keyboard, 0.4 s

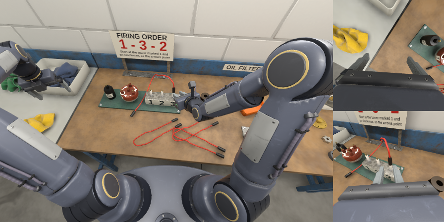R 59 548 464, -37 49 79, 91 1 41, 26. L -516 492 424, -6 99 14, 92 0 40, 110. Base. Head 0 56. Camera 700, 0 83 55, 100 0 0

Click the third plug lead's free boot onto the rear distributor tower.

R> a54 r4 s24 k18 q9 l6 z11 L> d1
